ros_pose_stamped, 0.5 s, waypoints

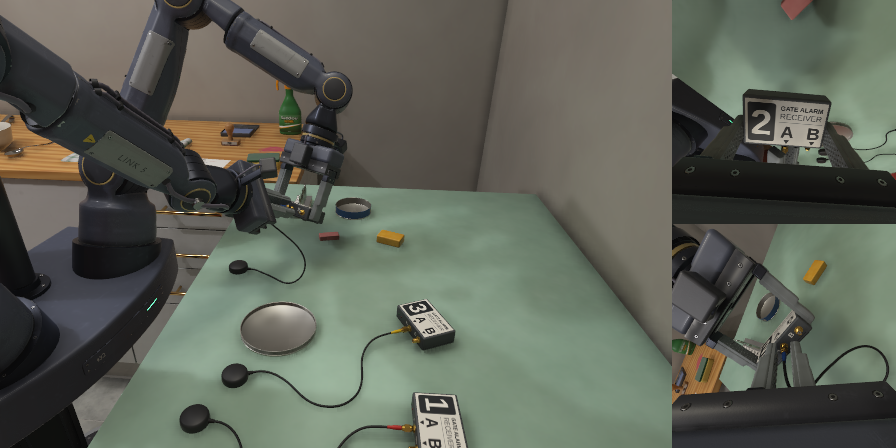R 400 186 121, 37 78 -50, 47 -62 -62, 15. L 411 217 106, -22 -45 -87, 90 -43 0, 84. Camera 640 -515 467, -18 87 -46, 98 21 1
right_pose: {position: {x: 0.4000, y: 0.1855, z: 0.1206}, orientation: {x: -0.854, y: -0.138, z: -0.286, w: 0.412}}
right_gripper: {position: 0.0146}
left_pose: {position: {x: 0.4114, y: 0.2165, z: 0.1064}, orientation: {x: 0.816, y: 0.517, z: -0.219, w: 0.138}}
left_gripper: {position: 0.0844}

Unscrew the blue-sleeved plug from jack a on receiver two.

right_pose: {position: {x: 0.4007, y: 0.1855, z: 0.1200}, orientation: {x: -0.805, y: 0.317, z: -0.032, w: 0.501}}
left_pose: {position: {x: 0.4115, y: 0.2166, z: 0.1067}, orientation: {x: 0.816, y: 0.517, z: -0.219, w: 0.138}}
left_gripper: {position: 0.0720}
